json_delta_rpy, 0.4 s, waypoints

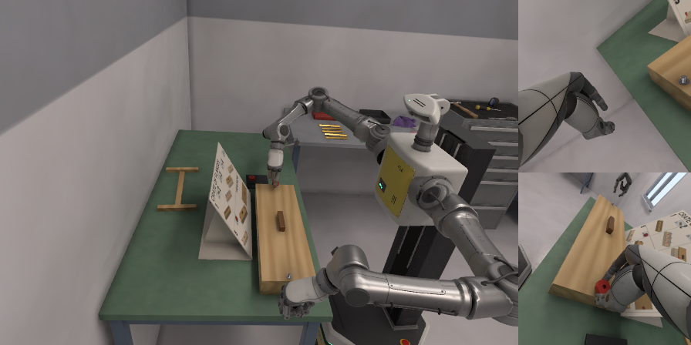R 547 -205 86, 0 0 -100, 27 96 0, 13, tips 15 31 134, 16 71 135, 7 49 68, -12 46 60. L 598 478 103, 0 0 -100, -100 8 0, 14, tips 15 -29 134, 16 -72 135, 7 -47 80, -11 -43 71. Base. Camera 799 1021 866, -12 -85 -51, -99 10 7

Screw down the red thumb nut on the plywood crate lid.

{"right": {"position": {"x": 0.4, "y": 0.2, "z": 1.3}, "rotation": {"roll": -0.1, "pitch": 0.0, "yaw": 0.0}, "grip": 0.17, "thumb": {"thumb_x": -0.3, "thumb_y": -3.7, "thumb_z": 0.1}, "index": {"index_x": 0.1, "index_y": 4.1, "index_z": 0.3}, "middle": {"middle_x": 0.0, "middle_y": -0.8, "middle_z": 0.2}, "ring": {"ring_x": 0.0, "ring_y": 0.0, "ring_z": -0.1}}, "left": {"position": {"x": 0.2, "y": 0.4, "z": -0.2}, "thumb": {"thumb_x": -0.3, "thumb_y": 0.9, "thumb_z": -0.7}, "index": {"index_x": -0.1, "index_y": 0.1, "index_z": -0.1}, "middle": {"middle_x": -0.1, "middle_y": -0.3, "middle_z": -0.1}, "ring": {"ring_x": 0.0, "ring_y": 0.0, "ring_z": 0.1}}, "base": {"forward": -0.5, "left": 0.3, "turn_left": 0.0}}
